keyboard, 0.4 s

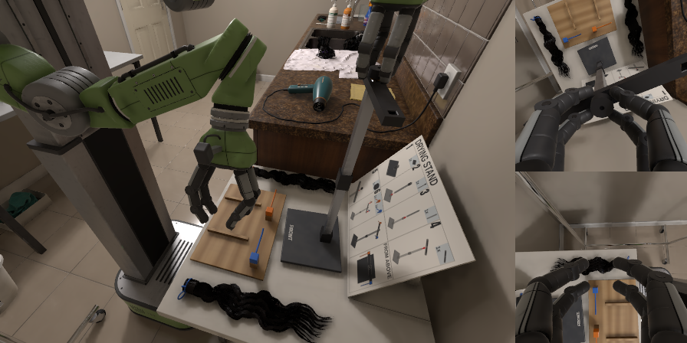R -61 329 268, -12 91 -41, -96 0 28, 32, tips 18 -24 146, 18 24 147, -18 24 147, -18 -24 147. L 206 135 425, 1 100 1, 59 -2 81, 21, tips 19 18 147, 18 -18 147, -18 -18 147, -18 18 146. Base. Camera 650, 0 65 76, 100 0 0

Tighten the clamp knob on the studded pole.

L> q47 l1
